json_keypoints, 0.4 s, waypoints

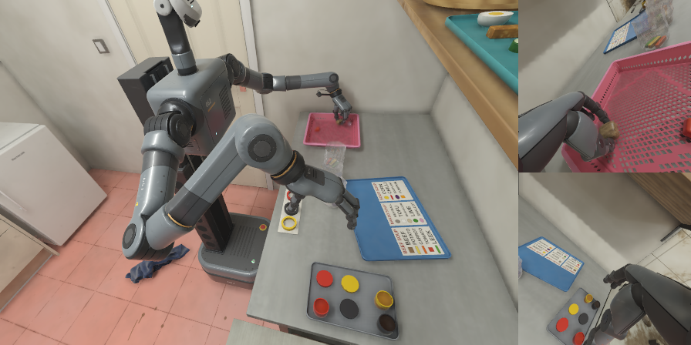R 501 -362 364, 1 0 -100, 100 8 1, 96, tips 17 -13 122, 29 106 123, 6 107 125, -18 107 121. L 560 510 37, 0 0 -100, -79 61 0, 10, tips 16 -28 123, 25 -66 125, 6 -44 66, -13 -40 59. Base. Camera 503 -676 780, -27 67 -69, 96 25 -13
{"right": {"points": [499.7, -362.1, 484.0, 443.0, -366.5, 363.5, 558.6, -356.7, 364.6], "thumb": [16.9, -12.8, 121.9], "index": [29.1, 106.0, 123.5], "middle": [5.6, 107.0, 124.6], "ring": [-18.0, 106.8, 121.1]}, "left": {"points": [560.0, 509.4, 156.6, 548.3, 518.7, 36.6, 572.3, 500.3, 36.6], "thumb": [16.0, -28.4, 123.5], "index": [25.3, -66.3, 124.9], "middle": [5.6, -44.0, 66.3], "ring": [-13.3, -40.1, 58.6]}, "base": [0.0, 0.0, 0.000]}

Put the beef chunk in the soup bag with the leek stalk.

{"right": {"points": [499.9, -361.2, 484.1, 443.5, -365.8, 363.5, 559.0, -356.0, 364.8], "thumb": [16.8, -12.7, 121.9]}, "left": {"points": [555.6, 444.9, 219.2, 548.2, 451.5, 99.2, 563.9, 439.2, 99.2], "thumb": [17.6, -35.8, 122.1], "index": [24.3, -59.2, 123.1], "middle": [5.6, -44.0, 63.6], "ring": [-13.3, -42.0, 56.5]}}
